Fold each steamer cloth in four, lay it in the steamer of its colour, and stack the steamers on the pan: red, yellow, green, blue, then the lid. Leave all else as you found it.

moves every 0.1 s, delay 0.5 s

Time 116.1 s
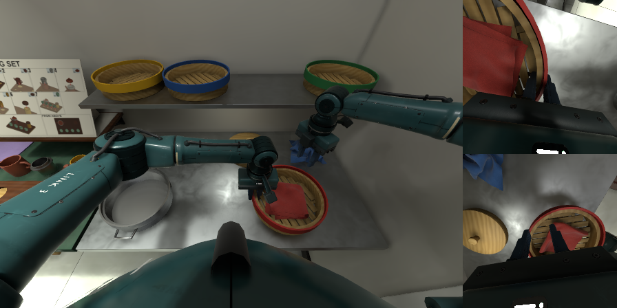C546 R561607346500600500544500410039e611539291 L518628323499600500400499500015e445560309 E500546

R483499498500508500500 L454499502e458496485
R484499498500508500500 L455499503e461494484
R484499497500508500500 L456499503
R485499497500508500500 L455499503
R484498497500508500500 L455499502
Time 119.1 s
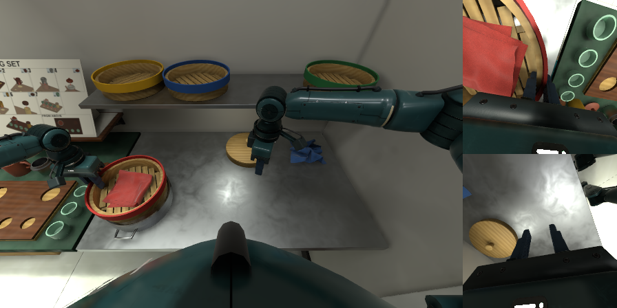C546 R522602334500600500465500406039e591537304 L387624330500600500400500501015e371546261 E500546

L501501500
L500503500
L500503500
L500503500
L501503500
L501503499
L500502500
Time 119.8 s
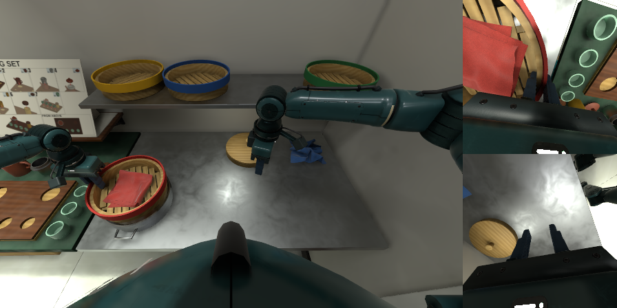C546 R522602334500600500465500406039e591537304 L387625331500600500400500501015e371546261 E500546

L500502500
L500503500
L501503500
L500503500
L500503500
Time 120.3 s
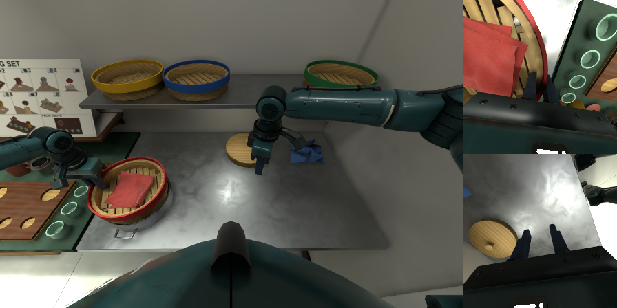C546 R522602334500600500465500406039e591537304 L387627331500600500400500500015e371547262 E500546

L500503499
L501502499
L500502500
L500503500
L500503500
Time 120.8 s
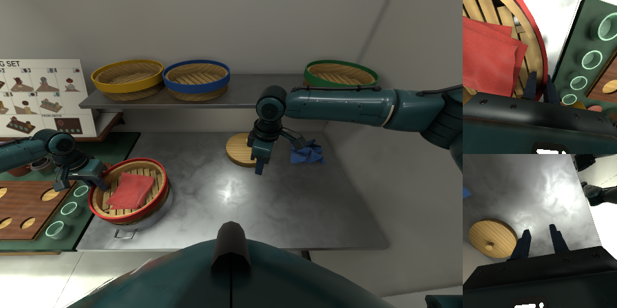C546 R522602334500600500465500406039e591537304 L387628331500600500400500501015e371547262 E500546

L501503500e501499503
L500503500e501498504
L500503500
L500504500
L500499500501500500500
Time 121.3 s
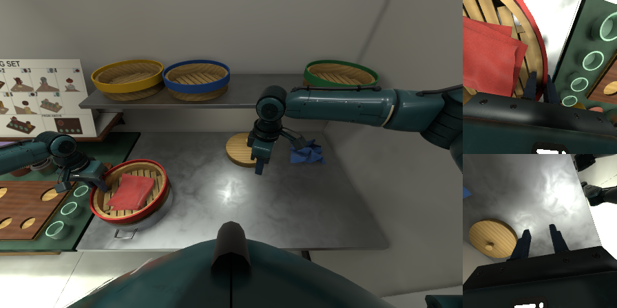C546 R522602334500600500465500406039e591537304 L387630331500600500400500500015e371548262 E500546

hold
hold
hold
hold
hold
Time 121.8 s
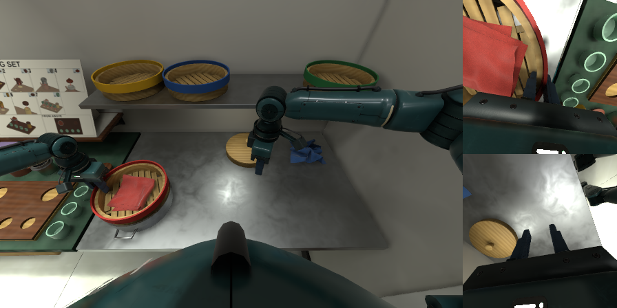C546 R522602334500600500465500406039e591537304 L387631331501600499400501500015e371547263 E500546

L500501500500500500522
hold
L500501500
hold
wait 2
L500492500
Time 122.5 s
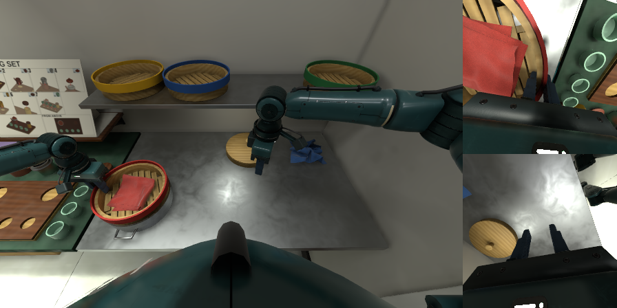C546 R522602334500600500465500406039e591537304 L387631330500600500400500500015e371547263 E500546

L500483500
L500472500
L500467499
L500465500500503500500
L500468500500507501503
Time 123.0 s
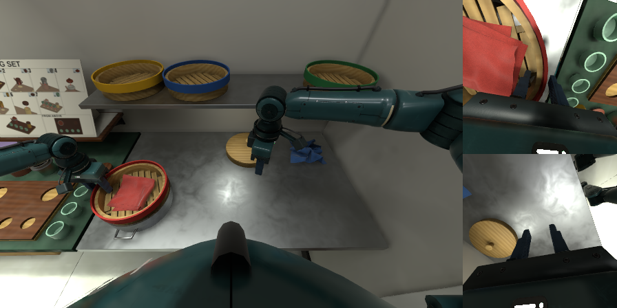C546 R522602334500600500465500406039e591537304 L387631330500600500400500501037e371547263 E500546

L502469502500512501500
L503470503500515500500
L504472505500516500500
L504473507500517500504
L505474509500517500500
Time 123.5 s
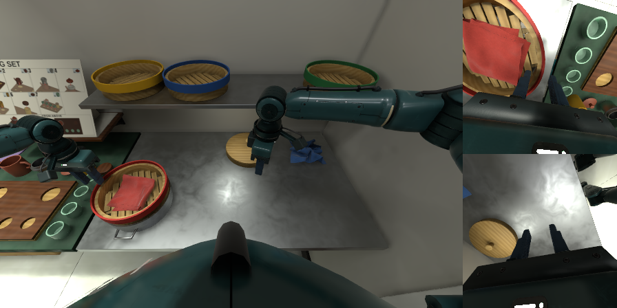C546 R522602334500600500465500406039e591537304 L387616330500600500400500503037e370544260 E500546

L506475510500517500500
L508477511500517501500
L508480511500516501503
L507485510500513500500e504494511
L505489508500510500500e503495508
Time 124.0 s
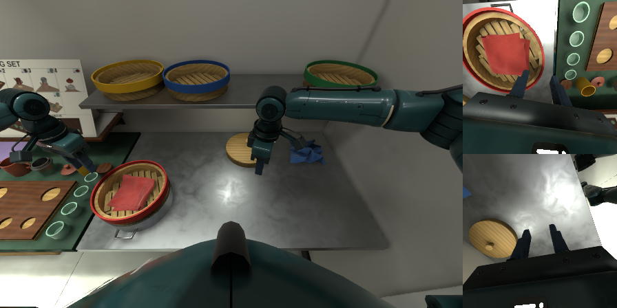C546 R522602334500600500465500406039e591537304 L389601333500600500405500530044e370541260 E500546

Le501497505
L500499501
L500500500
hold
hold
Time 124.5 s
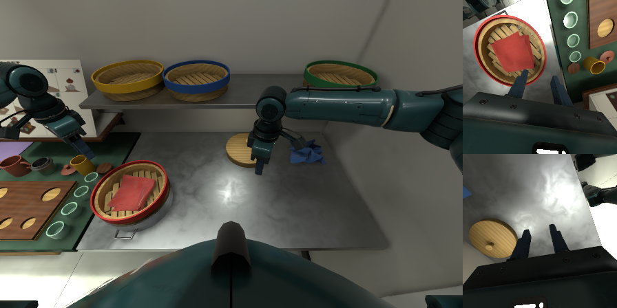C546 R522602334500600500465500406039e591537304 L392592338500600500415499553047e372539265 E500546

L500500500 B503505500
B507512500
B512521500
B515527500
B516531499
B516531499
B515527499
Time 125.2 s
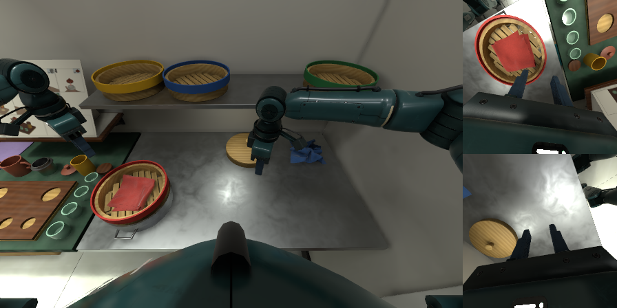C546 R522602334500600500465500406039e590537305 L393590339499600501418499557047e372538267 E500546

B512520500
B507511500
hold
hold
hold
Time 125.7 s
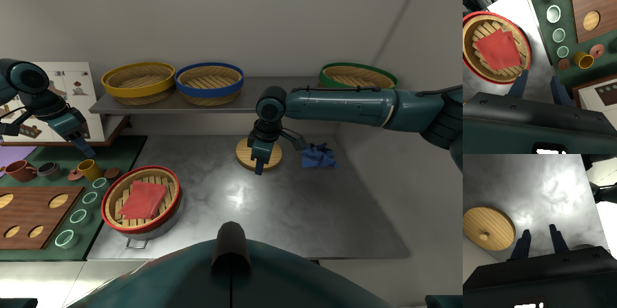C546 R522603334500600500465500406039e589537305 L393590339499600500418499557047e371538267 E500546

hold
hold
hold
hold
R503499498 L502493500500503500500
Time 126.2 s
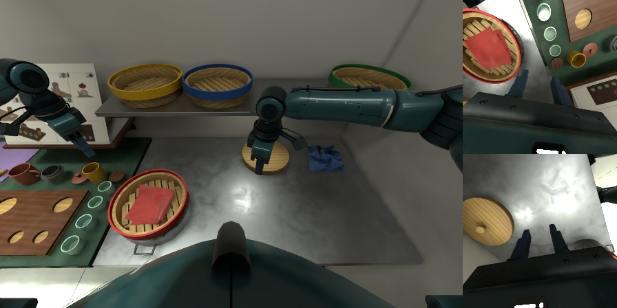C546 R522603334500600500465500406039e591537304 L393590339499600500418499557047e373538266 E500546

R507498496 L504486500500507500500
R512497493 L508477500500512500500
R515497491 L510472500500515500500
R517497490 L513469501500516500500
R517497490 L514471502499516500500
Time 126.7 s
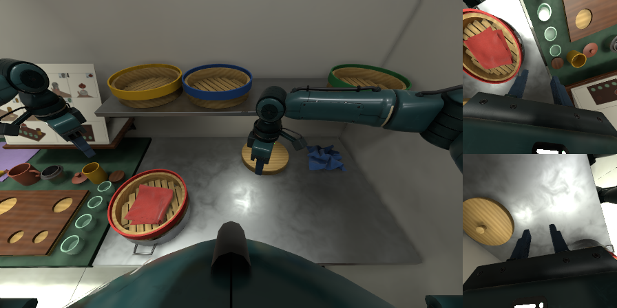C546 R522602334500600500465500406039e591537304 L393590339499600500418499557047e372538266 E500546

R517496490 L515471503499516500500
R516496490 L516473503500516500500
R516497490 L518474503500516500500
R516497490 L519475503500516500500
R517496490 L519477504500516500500
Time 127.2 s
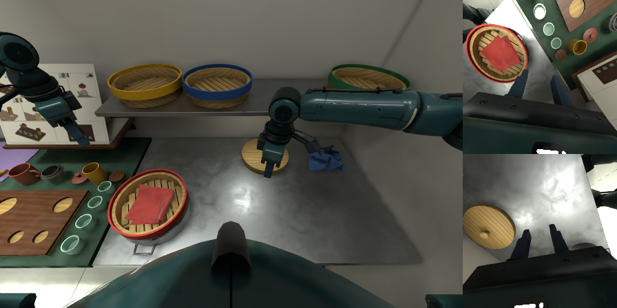C546 R529601330500600500465500406039e597536301 L398577339500600501434499575047e373535268 E500546

R516496490 L520478506500516500500e511486514
R516496490 L525477510500516500500e515483518
R517497490 L529477515500516500500e519479520
R517497490 L532478521500517500500e525476524
R517497490 L530481525500516500500e528477524
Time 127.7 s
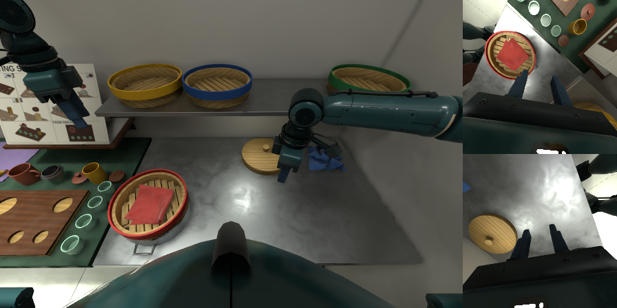C546 R538599324500600500465500406039e606536295 L406563341500600500458500591047e377531275 E500546

R516496490 L524487528500514500500
R516497490 L517494530500511500500
R516497490 L511501535500507500500
R516496490 L507505538
R513497492 L504508534
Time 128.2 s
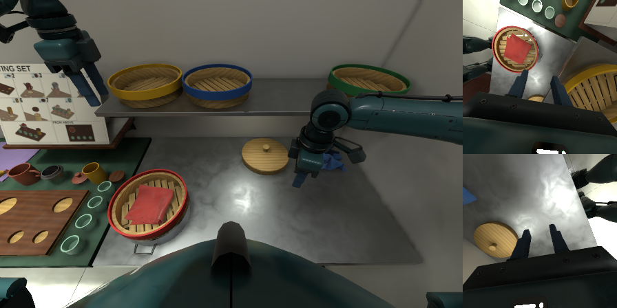C546 R546597319500600500465500406039e614535288 L421551349500600500487500599047e386522284 E500546

R510498494 L502508527
L500506515
hold
hold
hold
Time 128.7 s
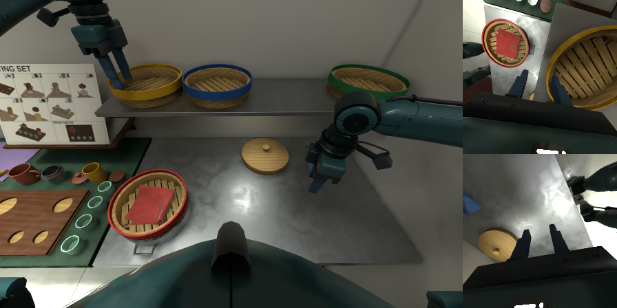C546 R555596314500600500465500406039e621535279 L428550366500600499501501600047e402518297 E500546

L499506501
L499512501501499500496
R500500500 L498517500
L498515500
L500510500
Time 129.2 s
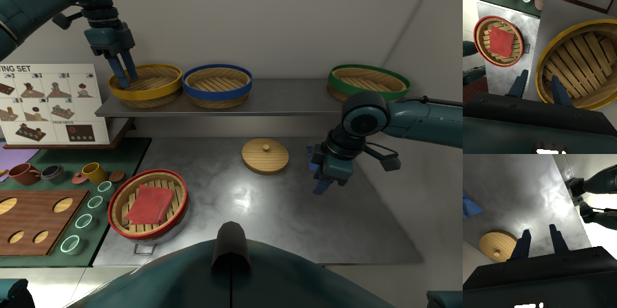C546 R557595313500600500465500406039e623535277 L428552371500600500500500600047e410518302 E500546

hold
hold
hold
hold
hold
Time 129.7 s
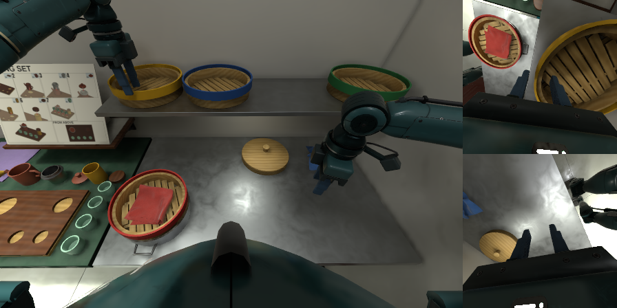C546 R557595313500600500465500406039e623535277 L427559371500600500499500600043e407521301 E500546

L499501500
L499503500
L500506500e498499498
L500506500
L500505500
L500506500
L500506500
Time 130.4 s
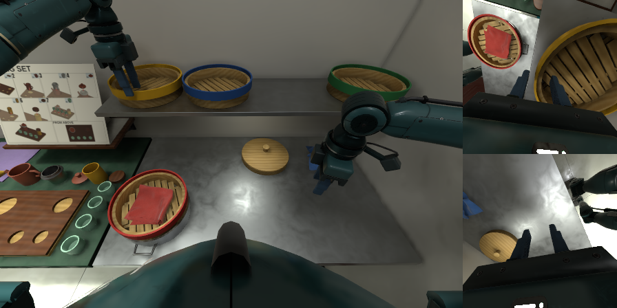C546 R557595313500600500465500406039e622535277 L427559371500600500499500600043e407522301 E500546

L500506500
L500506500
L500506500
L500506500
L500506499
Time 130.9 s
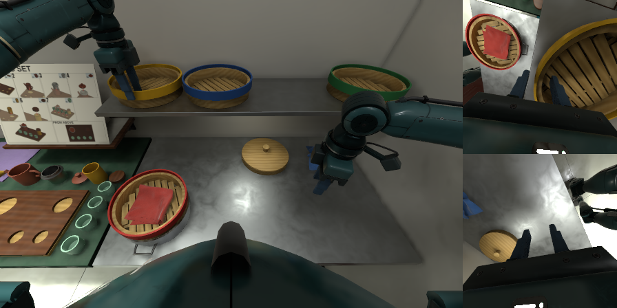C546 R557595313500600500465500406039e622535277 L427562371500600500499500600043e406522301 E500546

L500506499
L500505500
hold
hold
hold
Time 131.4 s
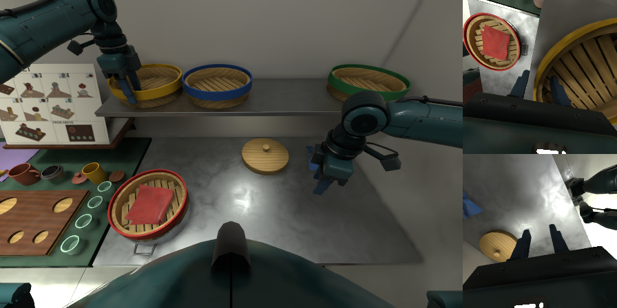C546 R557595313500600500465500406039e622535277 L427565371500600500499500600043e405524300 E500546

L500500500500500500460
L500500500500500500460
L500500500500500500461
hold
hold
hold
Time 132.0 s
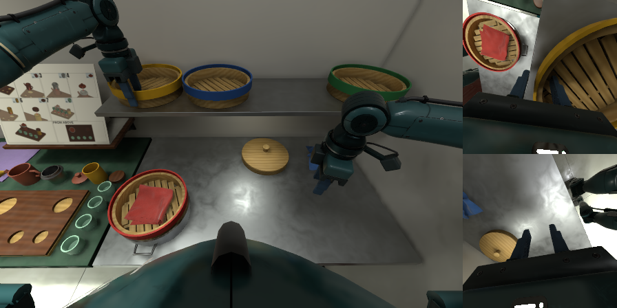C546 R557595313500600500465500406039e622535277 L427567371500600500499500600043e404525300 E500546

hold
hold
L500497499
L499493499
L499489498
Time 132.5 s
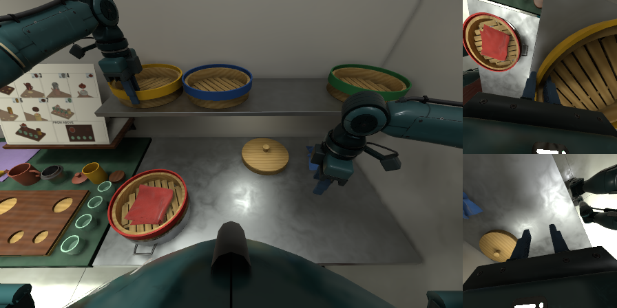C546 R557595313500600500465500406039e622535277 L427567371500600500499500600015e404525300 E500546

L500488496
L500489494
L499491493
L498494491501500500500
L499495489
L499496486
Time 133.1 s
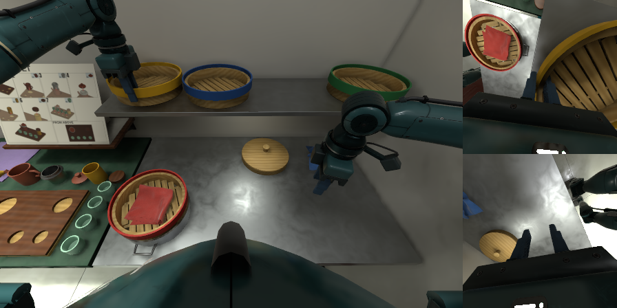C546 R557595313500600500465500406039e623535276 L427565370500600500499500600015e405524300 E500546

L499496485
L499497487
L500498490
hold
L500500498501500500500
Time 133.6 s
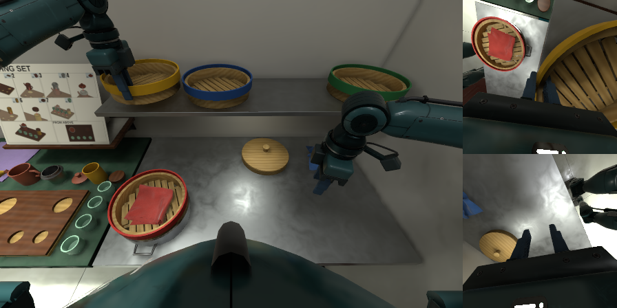C546 R557595313500600500465500406039e623535277 L427561365500600500499500600015e401523297 E500546

hold
hold
R502499500500499500500 L500499490501502500500
R503497501500498500500 L500499478501504500500e484497486
R505495501500498500500 L501499465500506500500
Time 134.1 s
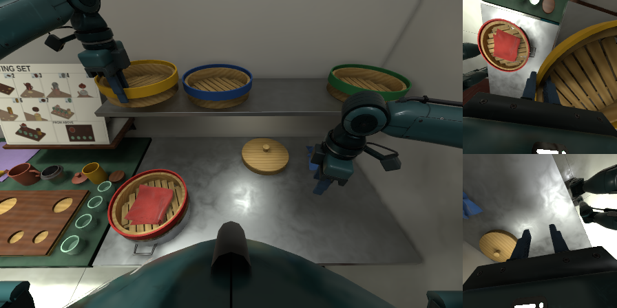C546 R557595313500600500465500406039e623535277 L426560360500600500499500600015e396523294 E500546

R506494501500498500500 L502499457500508500500
R507495502500497500500e503495495 L503499456500509500500
R506495502500497500500 L504499459500510500500
R506495502500498500500 L505499465500512500500
R506495503500498500500 L507500470500513500500
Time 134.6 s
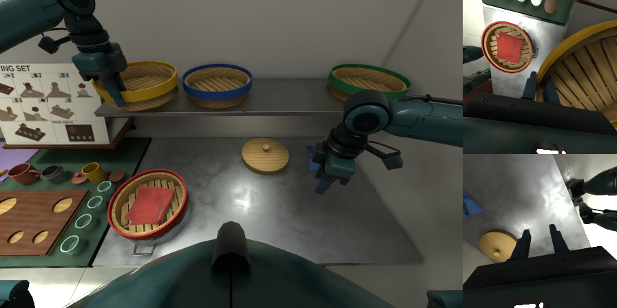C546 R557594313500600500467500406039e623535276 L426560354500600501503499600015e392523291 E500546

R507495503500497500500 L511501473500515500500
R507495503500497500500 L514502474500516500500
R507495503500497500500 L518503475500517500500
R506494503500497500500 L521504475500516500500
R506495503 L523505477500516500500
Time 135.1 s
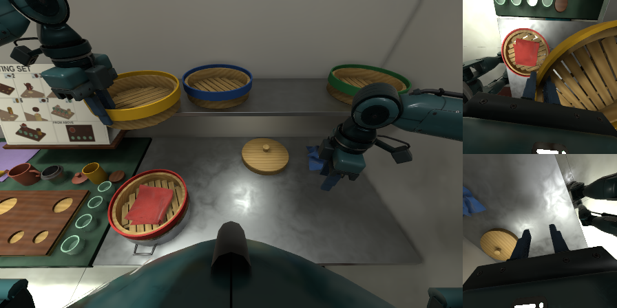C546 R561592314500600500471500404039e624533274 L428560334500600501522499598015e381525280 E500546

R506495504500498500500 L526505479501516499500e504497504
R506495504500497500500 L527506482501516499500e507497508
R505495503500497500500 L528506484500517500500e509497512
R505495503500497500500 L529507487500517500500e513498516
R505496504500497500500 L530508490500516499500e515498517
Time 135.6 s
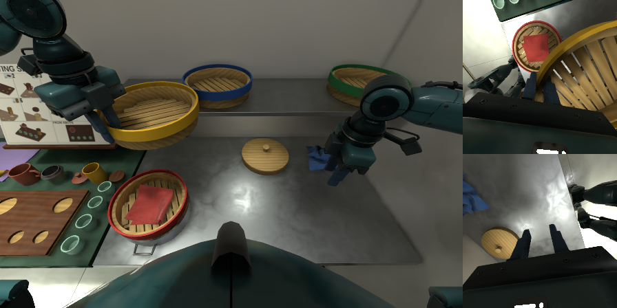C546 R564589316500600500476500403039e625533272 L437562320499600500549500587015e379526277 E500546

R506496504 L530508493500515499500
R506495504500498500500 L529508496500515499500
R505495504500497500500 L530510498501513499500
R505496504500497500500 L531512500501511499500
R505496504500497500500 L534515500501509500500
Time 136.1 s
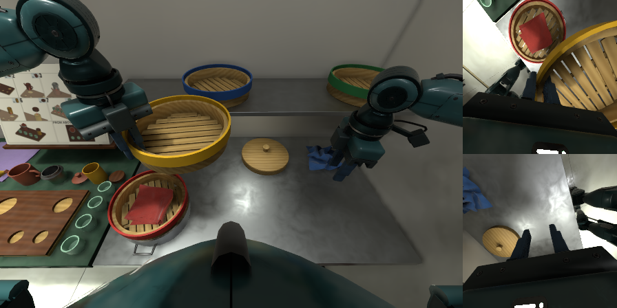C546 R567586318500600500481500402039e626532271 L451565312499600500573500569015e383524282 E500546

R505496505 L535517501500509500500
R505495505501497500500 L538520501500509499500e531505522
R505496505501497500500 L539522500500510498500e532506520
R505496504500497500500 L539524500501510499500e533509519
R504496504500498500500 L539525500501510499500e537513518
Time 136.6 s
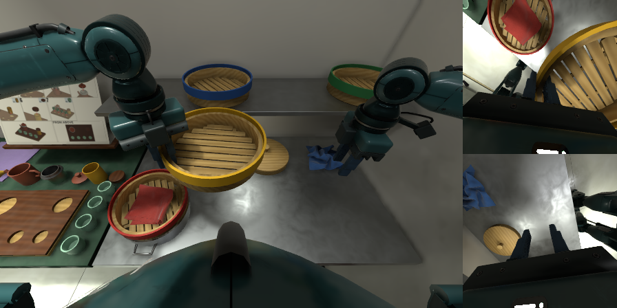C546 R570584320500600500486500401039e626532270 L467571310499600500587500550015e393525293 E500546

R504496505500498500500 L540526501500509499500e538514516
R504496505500497500500 L540527501500509499500e538512513
R505496505500497500500e499499501 L539528500500509499500
R505495505500497500500e499496501 L538528500501509499500
R504495505500497500500 L537528500501510499500
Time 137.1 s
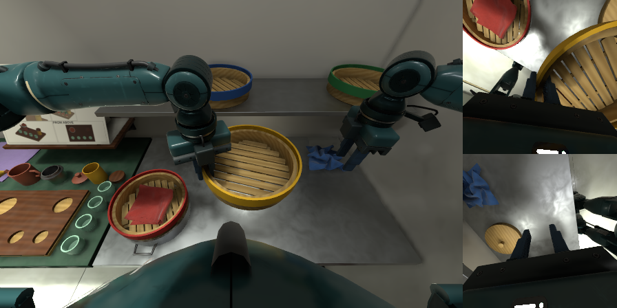C546 R572582322500600500490500400039e626532270 L487583311499600501594501534015e411528304 E500546

R504497504 L535529501500509499500
R504496505500498500500 L535528501500508499500
R504496505500497500500 L534528501500506498500
R504497505500497500500 L535529501501504498500
R503497505500498499500 L536530502500503499500
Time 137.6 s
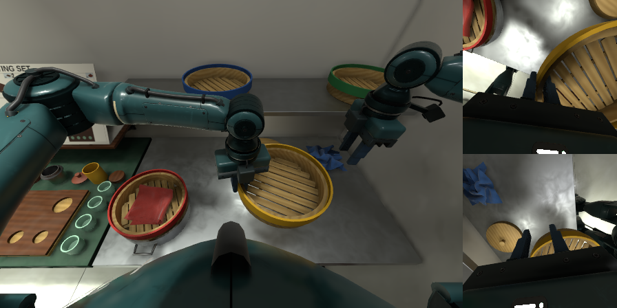C546 R574580325500600500495500400039e626531270 L507597311499600500598501518015e431534311 E500546

R504496505 L536531502500503499500
R504496506 L534532502500503499500
R503496506 L529534502
R503497506 L523535502501502499500
R503497507 L515536502501502499500
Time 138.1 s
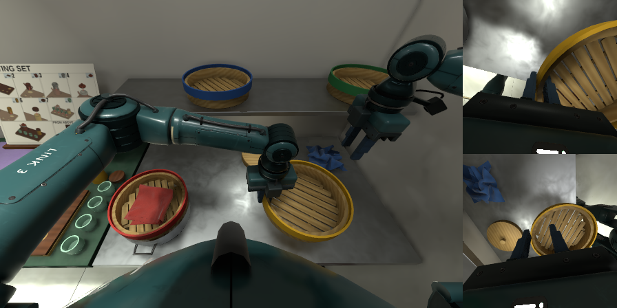C546 R577578328500600500500500400039e626530270 L525613311499600501600501506015e450544311 E500546

R503497507 L508537501500502499500
R502498506 L503532501
R501498504 L501525500
L500513500e501505498
L500504500e499500500
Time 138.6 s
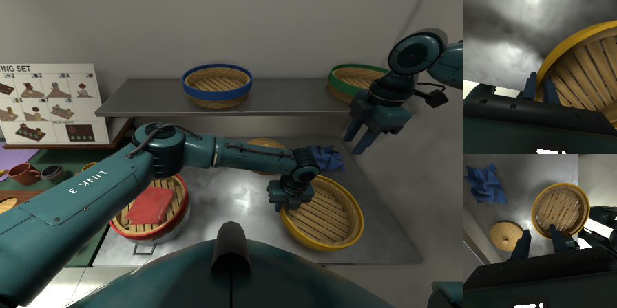C546 R578576330500600500500500400039e625530272 L539629312499600501600501502015e467555306 E500546

R500500500 Le498498501
L500499500500500499500
hold
hold
L500501500500500499500
